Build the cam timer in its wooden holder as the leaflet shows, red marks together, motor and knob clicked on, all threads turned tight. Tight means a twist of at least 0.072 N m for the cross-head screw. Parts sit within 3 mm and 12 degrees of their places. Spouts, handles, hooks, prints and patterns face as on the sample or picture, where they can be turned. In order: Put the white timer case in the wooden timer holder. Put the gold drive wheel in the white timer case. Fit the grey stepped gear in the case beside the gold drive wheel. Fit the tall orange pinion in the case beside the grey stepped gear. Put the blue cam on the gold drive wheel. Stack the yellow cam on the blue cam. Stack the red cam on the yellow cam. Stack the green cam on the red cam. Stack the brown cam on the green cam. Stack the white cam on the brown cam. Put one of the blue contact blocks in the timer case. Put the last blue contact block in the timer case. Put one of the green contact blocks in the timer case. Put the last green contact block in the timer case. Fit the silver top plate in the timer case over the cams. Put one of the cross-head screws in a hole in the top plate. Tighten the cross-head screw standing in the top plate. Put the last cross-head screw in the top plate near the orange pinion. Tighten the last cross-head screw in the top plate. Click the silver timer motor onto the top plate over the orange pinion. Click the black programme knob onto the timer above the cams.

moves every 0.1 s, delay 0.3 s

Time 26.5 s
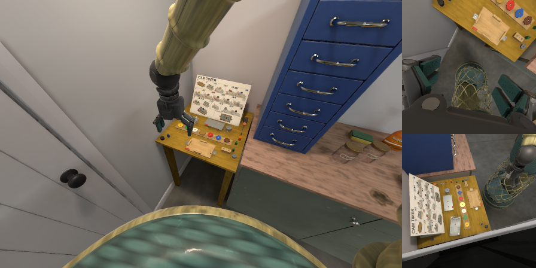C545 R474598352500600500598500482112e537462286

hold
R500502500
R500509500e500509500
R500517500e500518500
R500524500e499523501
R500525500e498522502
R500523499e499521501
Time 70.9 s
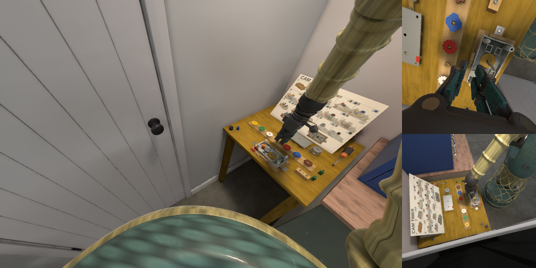C545 R609628365495600508415500448033e574473304

R523524493502500501500
R512523496
R504518499501500500500
R500510500
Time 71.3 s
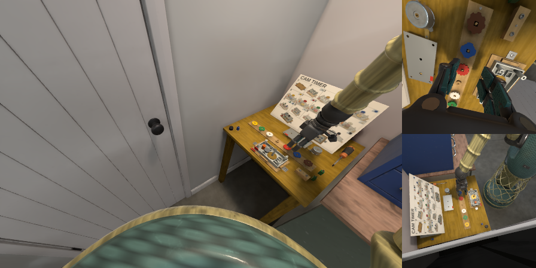C545 R626637360491599514415500448050e595478301

hold
hold
hold
R499500501
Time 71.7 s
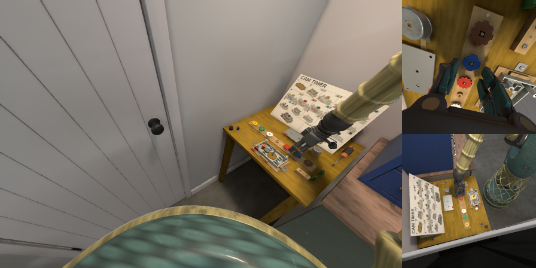C545 R628642360491598515415500448050e600481302

hold
hold
hold
R499502500
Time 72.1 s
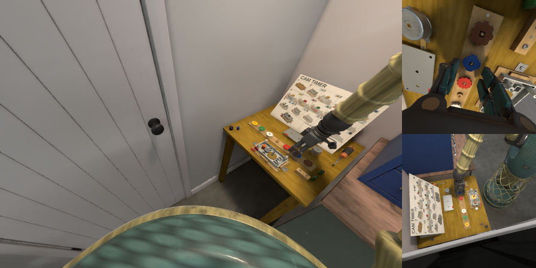C545 R627642360491598515415500448050e599481303

R499506500
R500508500
R500507500
hold
hold
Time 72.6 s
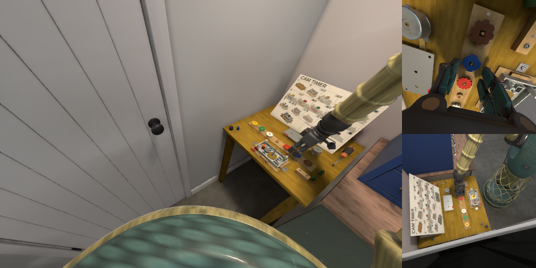C545 R627644360491598515415500448050e601482304

R500499499500500500484
hold
hold
hold
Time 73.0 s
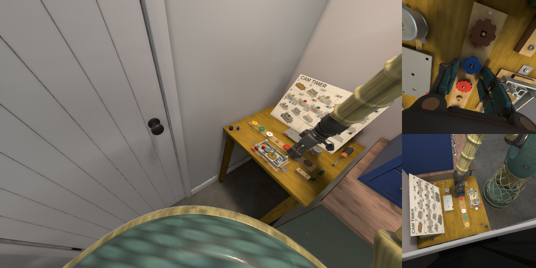C545 R627645360491598515415500448048e601483304

hold
R500495500
R498488500
R492478499
R484471499
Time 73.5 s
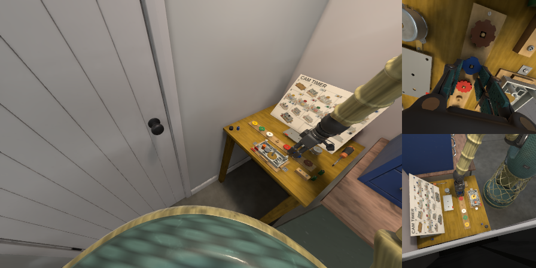C545 R627645360491598515415500448037e601482303

R470469499
R457474498
R451480498
R452484497
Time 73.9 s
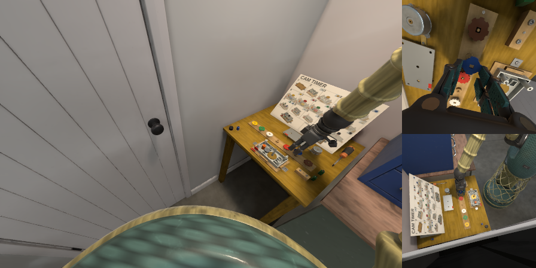C545 R623635360491598515415500448037e590475299

R456490497
R463496498e479493496
R476503500e492498500
R489507500e501502503
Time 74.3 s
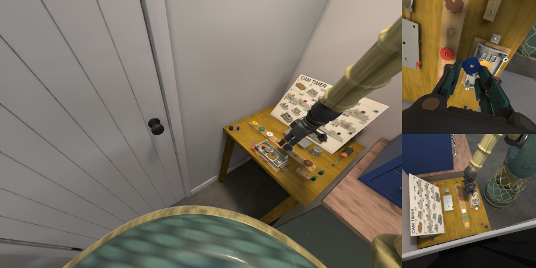C545 R600627359492599515415501448037e573468296

R497506500e504503503
Re503501501
hold
hold
